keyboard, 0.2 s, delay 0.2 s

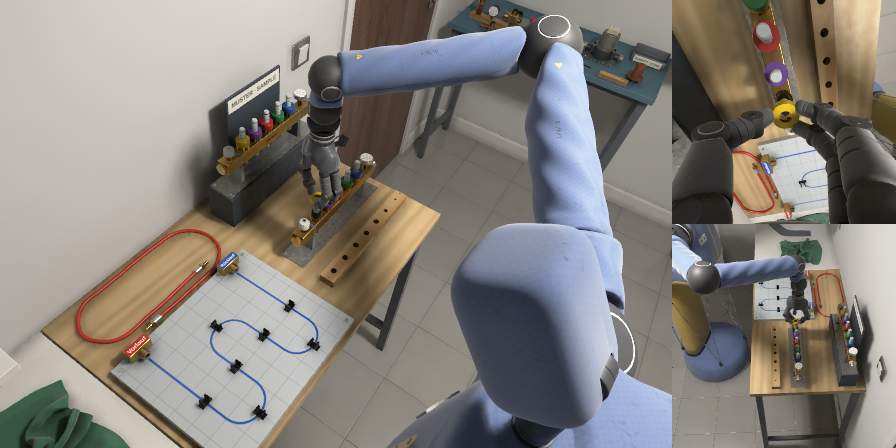R 38 934 925, 0 100 -4, 62 -3 -78, 24, tips 0 -24 175, 15 23 178, -15 22 178. Camera 1118, 7 75 66, 100 -9 0

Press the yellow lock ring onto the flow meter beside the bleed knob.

> a1 f12 x15
